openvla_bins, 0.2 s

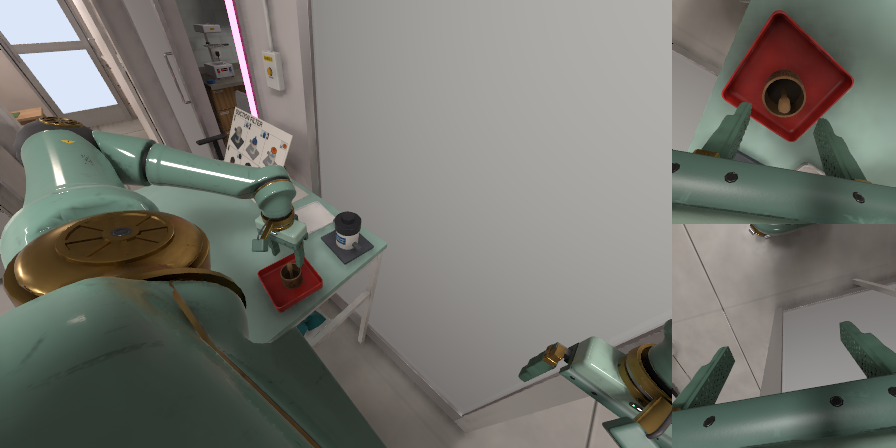R 336 261 325, 0 73 68, -66 -51 55, 110. L -123 82 593, 0 72 69, -88 -33 34, 66. Base. Head 49 43. Camera 579, 0 -73 -68

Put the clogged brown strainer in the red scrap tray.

128 128 128 128 128 128 255 129 104 106 127 125 125 153 128 128 128 128 128
